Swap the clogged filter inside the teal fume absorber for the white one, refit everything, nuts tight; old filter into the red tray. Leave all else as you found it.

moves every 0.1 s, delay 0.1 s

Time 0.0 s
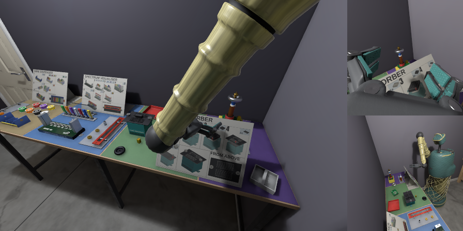C534 R537575361573507568559543432112e554470295 E505534

hold
E509505
E533516
E566533
E598549
E622560
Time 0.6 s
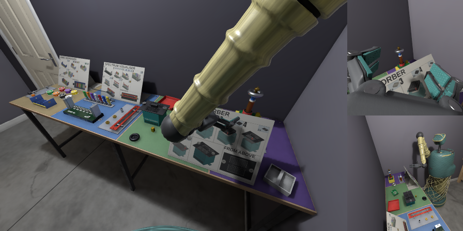C539 R559573355583507555547543423112e565468287 E515539

E631565
E625562
E605552
E572536
hold
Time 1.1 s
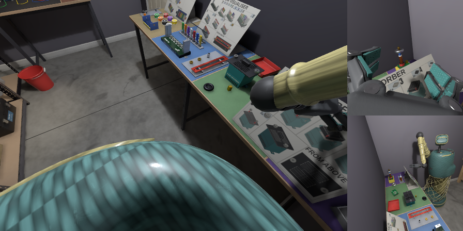C558 R625567301599507493490543410112e588461243 E552558

hold
hold
hold
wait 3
R500499500
R500495500e500496500
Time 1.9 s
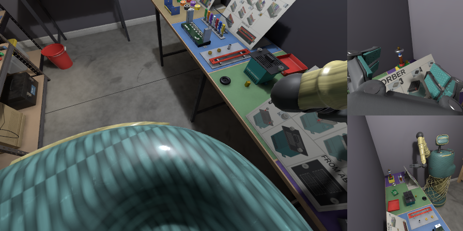C560 R630566291598507484482543411112e589461236 E557560

R500490500e500490501
R499486500e500486501
R499483500e500483501
R500479500e499479499
R500474500e498477496
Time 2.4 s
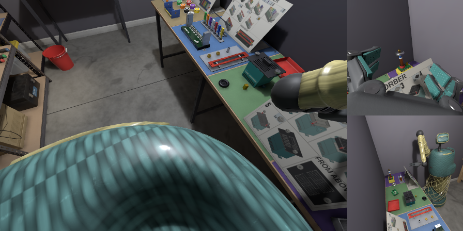C560 R630565290598507484482543411112e588462236 E557560

R500475500e499478496
R500479500e500480499
R500481500e500481501
R500480501e500480501
R499479500e499479500
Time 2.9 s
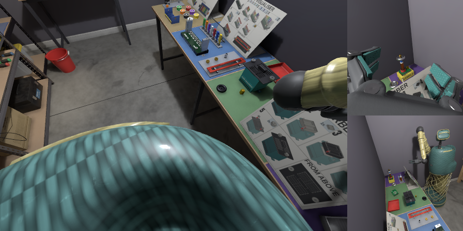C560 R630564290598507484482543412112e588461235 E557560

R499480500e500480501
R500480500e500480500
R500481500e500480500
R500481500e501481501
R500480500e500480501
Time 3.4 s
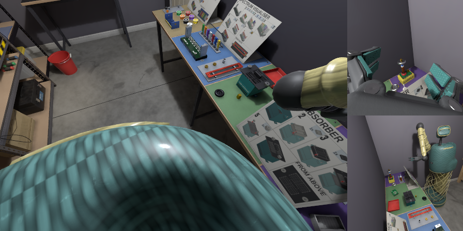C560 R630564290598508484482543412112e588461235 E557560

R500479500e499479500
R499480500e500480501
R499478500e500479499
R500479500e500479499
R500480500e500480500
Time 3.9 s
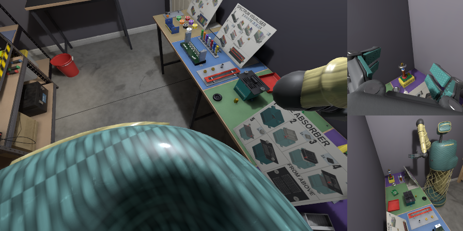C560 R630564290598507484482543412112e588461235 E557560

R500481500e501481501
R500481501e500481501
R500481500e500481501
R500480500e500480500
R499480500e500480500
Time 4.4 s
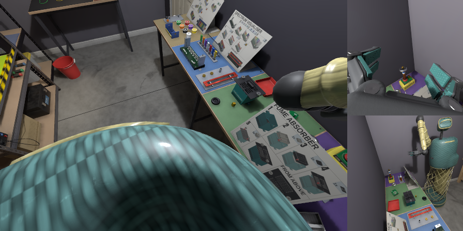C560 R630564290598507484482543412112e588461235 E557560

R499482500e501481502
R500486500e503483505
R500491500e502489504
R500496500e501495502
hold
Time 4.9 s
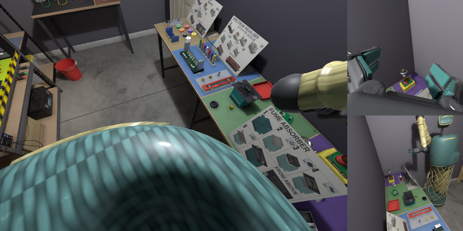C560 R630566290598507484482543411112e589461236 E557560

hold
hold
hold
hold
B501500503
B502500509
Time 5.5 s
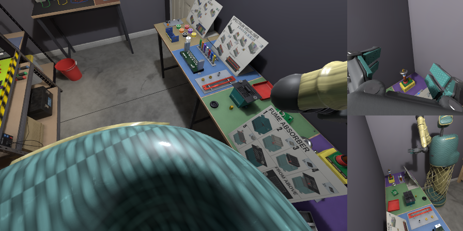C560 R630566290598507484482543411112e589461236 E557560

B503500517
B504500524
R499500502 B506500531
B507500538
R500500502 B508500546
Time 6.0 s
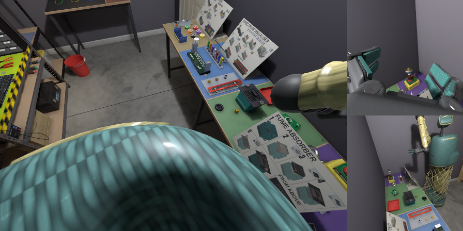C560 R630566291598507484482543412112e589461237 E557560

B510500552
B511501557
B512501562
B513501567
R499499501 B514501571
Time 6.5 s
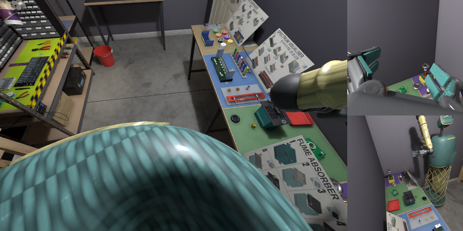C560 R630566291598507484482543412112e588461237 E557560

B514501574
B515501577
B515501579
B515501581
B516501582
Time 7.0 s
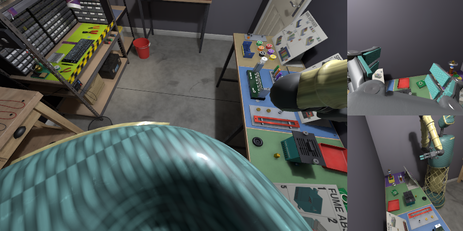C560 R630566291598507484482543412112e588461237 E557560

B516501582
B515501581
B515501579
B515501577
B515501575
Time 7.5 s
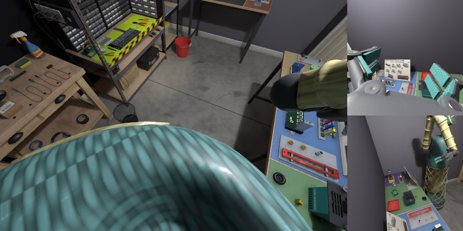C560 R630566291598507484482543412112e588461237 E557560

B514501572
B513501567
B512501562
B511501557
B510501551
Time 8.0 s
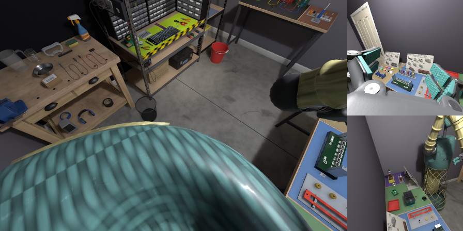C560 R630566291598507484482543412112e588461237 E557560

R500500499 B509501545
B507501539
B506501532
R499499499 B505501525
R500499499 B503501517
